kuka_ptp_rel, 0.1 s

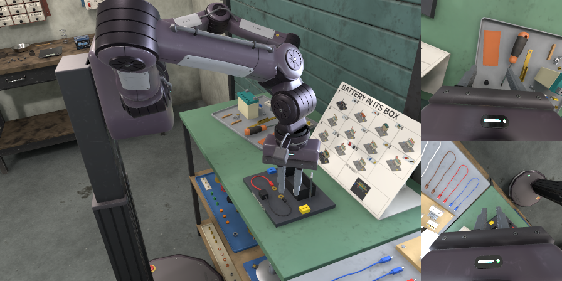R joints 5 131 -14 121 -61 31 62, 355 -431 294, 0 1 -100, -87 50 1, 21. L joints 96 21 -129 53 -69 37 150, 581 237 117, -19 -10 -98, -45 89 0, 68. Torso joints 841. Base. Camera 109 -1016 814, 12 84 -52, 98 -19 -8

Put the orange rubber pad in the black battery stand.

R: PTP_REL {A1 0.02, A2 -0.08, A3 -0.12, A4 0.05, A5 0.06, A6 -0.13, A7 -0.01}
L: PTP_REL {A1 -2.77, A2 -0.99, A3 0.86, A4 -2.50, A5 0.71, A6 -0.98, A7 -0.68}
SET_torso({t1 0.8})
